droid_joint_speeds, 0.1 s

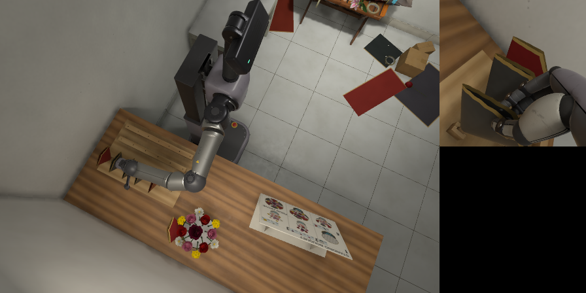R joints 102 76 -84 96 84 -35 11, -261 -523 160, 1 -3 -100, -100 0 -1, 8, tips 12 26 105, 18 47 105, 3 46 106, -10 45 102. Torso joints 831. Base. Camera 231 -488 1427, -9 21 -97, 90 44 1

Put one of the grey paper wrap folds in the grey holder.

[-0.06, -0.07, -0.15, 0.07, 0.03, -0.21, -0.04, 0.93, 0.004, 0.053, -0.013, 0.000, 0.000, 0.000, -0.001, -0.025, -0.003, 0.000, 0.000, 0.000, 0.000, 0.000, 0.000, 0.00]
